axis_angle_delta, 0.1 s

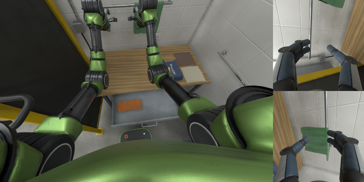R 860 -114 1420, 94 14 -30, 31 0 95, 45, tips 0 -31 146, 12 31 147, -12 31 147. L 860 86 1419, 94 -14 -31, -31 0 -95, 45, tips 0 31 145, 12 -30 147, -12 -30 146. Base. Head -8 62. Camera 102 -9 1749, 46 -6 -89, -14 -99 0

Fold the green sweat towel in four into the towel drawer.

right position: 0.7 0.0 0.8; rotation: 0.20 0.90 0.39 0.4; gripper: 4.5; thumb: 0.0 0.0 0.0; index: 0.0 0.0 0.0; middle: 0.0 0.0 0.1
left position: 0.6 -0.1 0.9; rotation: 0.32 0.95 0.05 0.3; gripper: 4.5; thumb: 0.0 0.0 0.0; index: 0.0 0.0 0.0; middle: 0.0 -0.1 0.0
base: 0.0 0.0 0.0
